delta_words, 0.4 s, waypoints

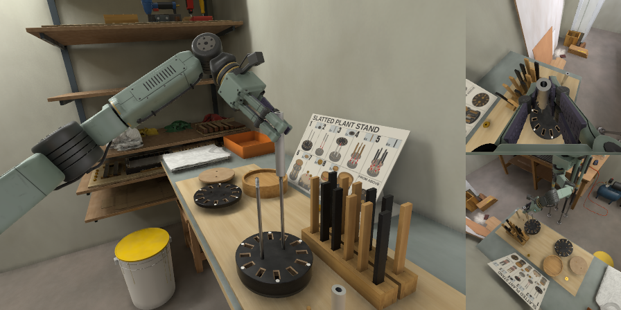R 84 120 523, 56 64 -53, -68 -1 -73, 19. Base. Camera 1272, -3 31 95, 100 9 0

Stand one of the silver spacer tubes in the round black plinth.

R down 128 away 1 tipaway 0 close 18 B500500500
